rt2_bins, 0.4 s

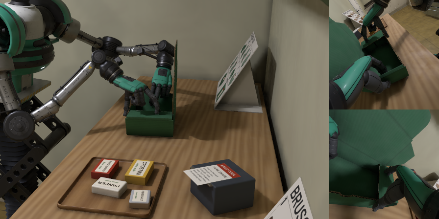R 491 -107 77, 22 -5 -97, 96 -16 23, 96, tips 15 -12 123, 23 106 124, 6 105 125, -10 40 66, -21 39 59. L 495 94 47, -16 -4 -99, -13 99 -2, 18, tips 16 -25 124, 23 -57 123, 6 -59 124, -9 -43 53, -22 -41 53. Base. Camera 770 -1413 533, -14 94 -32, 99 16 2

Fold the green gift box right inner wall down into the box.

0 128 128 128 128 128 128 22 129 128 128 128 128 128 128 130 128 128 128 128 128 128 128 128 129 139 118 127 128 255 128 119 125 128 131 127 127 133 126 128 129 134 129 129 130 128 128 128
